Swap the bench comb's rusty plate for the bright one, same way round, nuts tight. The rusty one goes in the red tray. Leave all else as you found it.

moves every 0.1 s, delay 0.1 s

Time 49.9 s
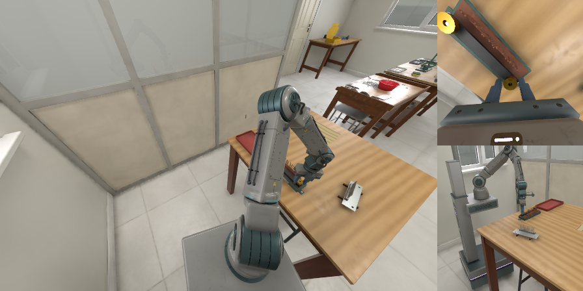C545 R606674353500600500596500472037e541557348

R500500500499537500500
R501500500500521500500
R500500500500508500463
hold
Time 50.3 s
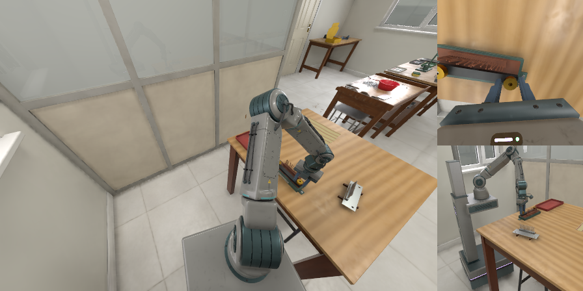C545 R606674353500600500567500426037e537561352

hold
hold
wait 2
R500500500500487500500
R500500500500472500500
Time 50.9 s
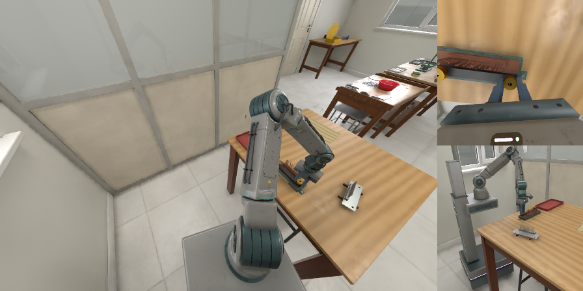C545 R606674353500600500566500425028e537561352

R500499500500456500500
R500498500501446500500
R500498500501441500500
R499497500501440500500
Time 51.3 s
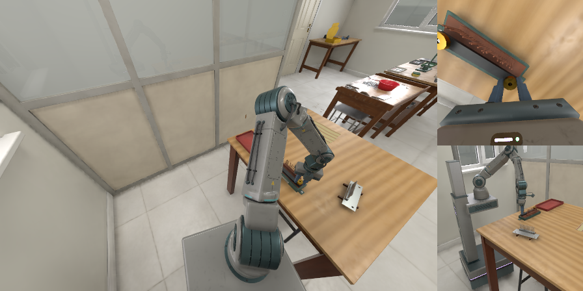C545 R606674352500600500598500481028e542555346

R499497500500439501500
R499497500500439501500
R499497500501439501500
R499497500501440501500
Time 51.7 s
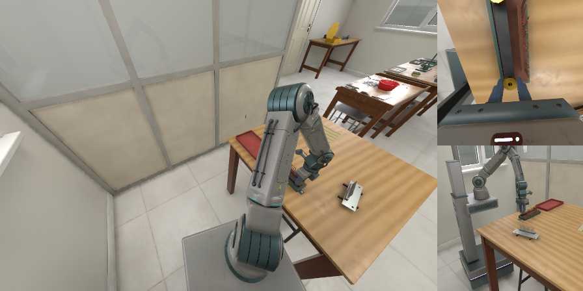C545 R606674352501600500578500562028e549550339

R499497500500440501500
R499497500500439501500
R499497500500439501500
R499497500500439501500
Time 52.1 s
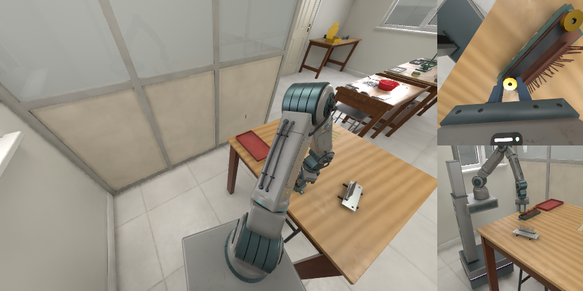C545 R606674353501600500504500600028e555546332

R499497500500440501500
R499497500500440501500
R499497500500440501500
R499497499500439501500
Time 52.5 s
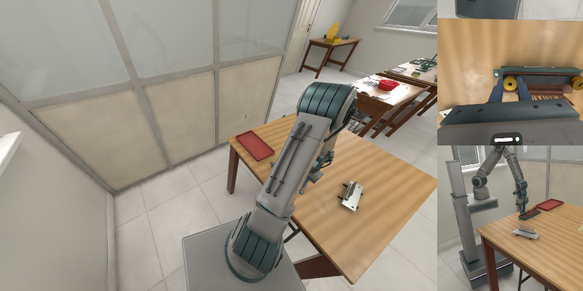C545 R606674353501600500435501576028e560545327

R499497499500439501500
R499497499500440501500
R499497499500440501500
R499497499500440501500
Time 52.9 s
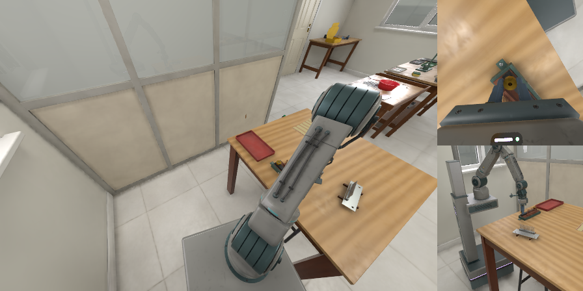C545 R606674353501600500400501500028e566544320

R499497499500440501500
R499497499500440501500
R500497500500439501500
R500497500500439501500
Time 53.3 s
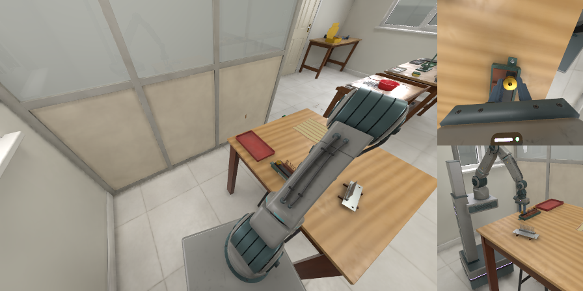C545 R606674353501600500443501418028e574544312

R500497500500440501500
R500497500500442501500e513502486
R500497500500450501500
R500500500500462500500
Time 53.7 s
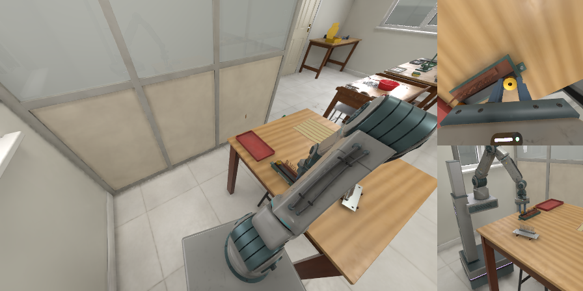C545 R606673353500600500514500401028e578545307

R500501499500479500500
hold
R499500500500499500500
hold
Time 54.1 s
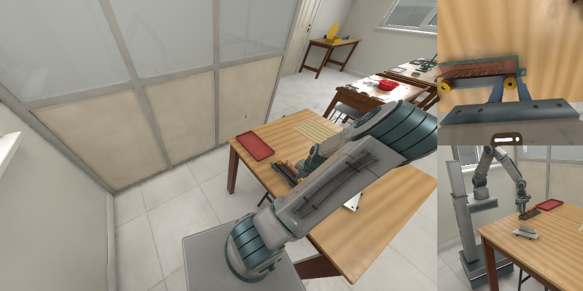C545 R606673353500600500548500412028e581546305

R500499500
R500494500
R500486500500501500500
R500475499500505500500
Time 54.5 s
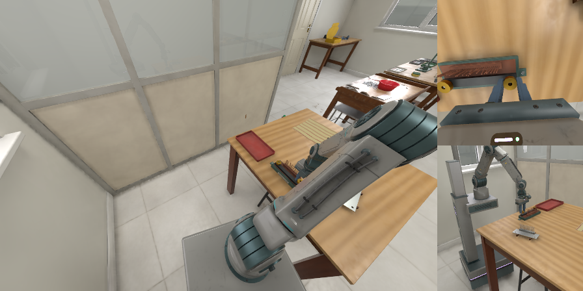C545 R606673353500600500548500412028e580545305

R502469496500512500500
R504475492500529500500
R506486488500545500500
R507494486499554500500
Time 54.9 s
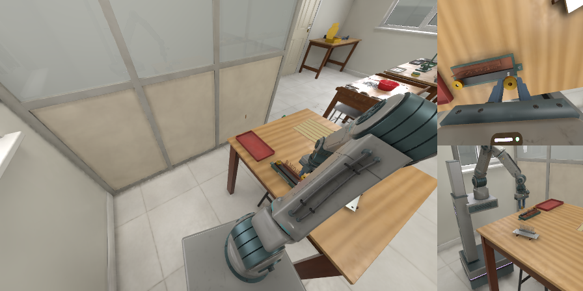C545 R607662351501600500521500402028e573539301

R509498485499556500500
R508500485500556500500
R508500485500556499500
R508499485499556499500
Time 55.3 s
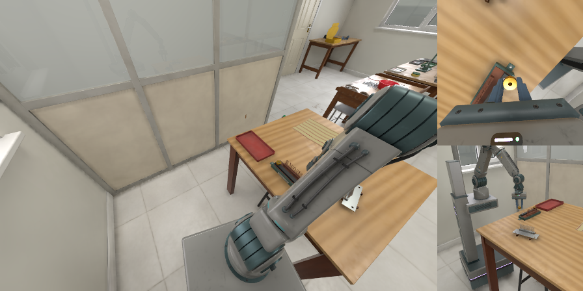C545 R610661345500600500454500411028e570537302

R508499485499556500500
R509500485500556500500
R509500485500556500500
R508501485499556500500
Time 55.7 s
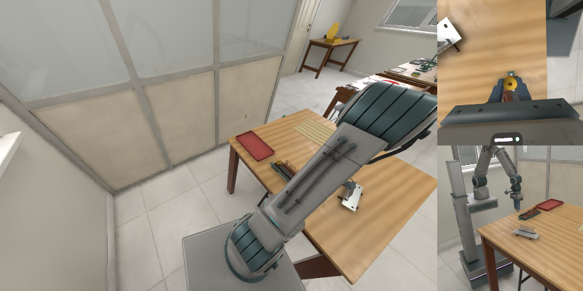C545 R614661338500600500402500481028e566536305

R507503486499556500500
R508508486499555499500
R508515486500553499500
R506524489500541500500
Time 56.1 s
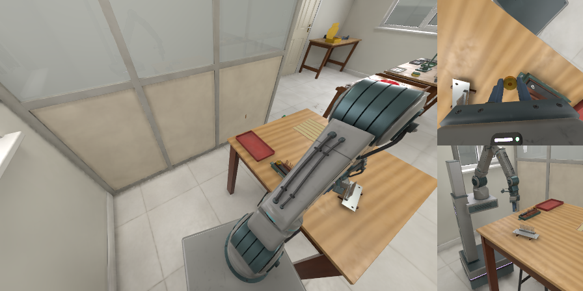C545 R617662333500600500412500548028e565537309

R504530492500528500500
R502534496500514500500
R501533499
R500528500500501500500
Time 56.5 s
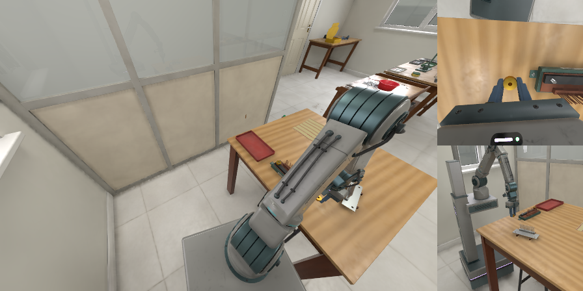C545 R619676329500600500442500581028e573545315

R500522500
R499516500
R500511500
R500505500
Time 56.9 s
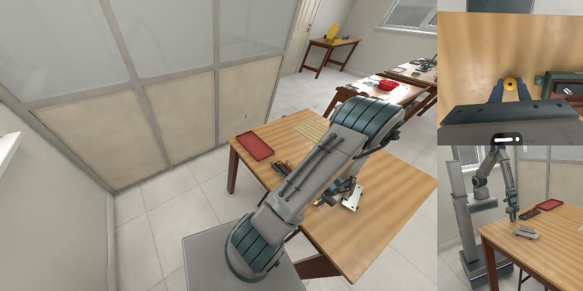C545 R619684329500600500442500582028e578550317

hold
R500501500
hold
R500501500500500500514
hold
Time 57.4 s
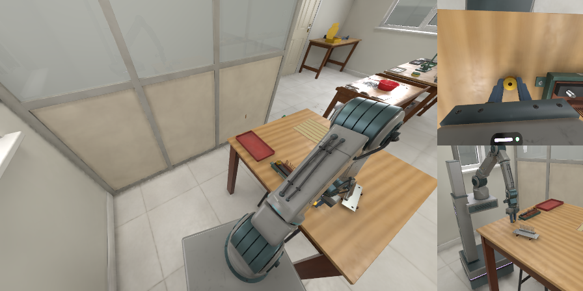C545 R619685330500600500442500582033e578550317

hold
hold
hold
hold
R500492500
